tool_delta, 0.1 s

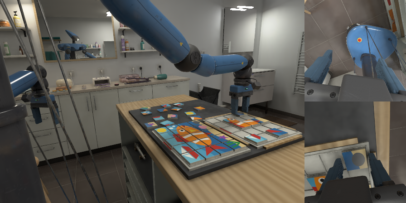R 401 266 776, 0 100 0, 93 0 36, 56. L -506 261 752, 0 100 0, 97 0 -25, 94. Base. Camera 1172, -1 25 97, 100 6 0

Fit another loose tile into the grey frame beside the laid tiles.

R511492488500500494500 L500500500 B500500500
